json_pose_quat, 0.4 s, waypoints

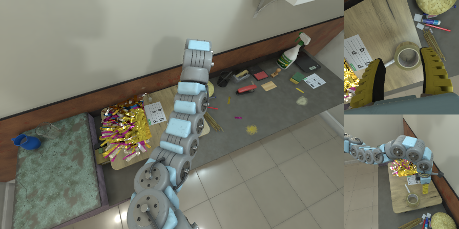R 702 -279 962, 8 -2 -100, -10 -99 1, 64. Base. Camera 279 -22 1575, 42 -16 -89, -35 -94 0
{"arm": {"position": [0.702, -0.279, 0.962], "rotation": [0.008, 0.998, -0.050, 0.039], "gripper": 0.064}, "base": [0.000, 0.000, 0.000]}

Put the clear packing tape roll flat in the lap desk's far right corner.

{"arm": {"position": [0.675, -0.279, 0.942], "rotation": [0.011, 0.994, -0.088, 0.067], "gripper": 0.007}, "base": [0.000, 0.000, -0.001]}
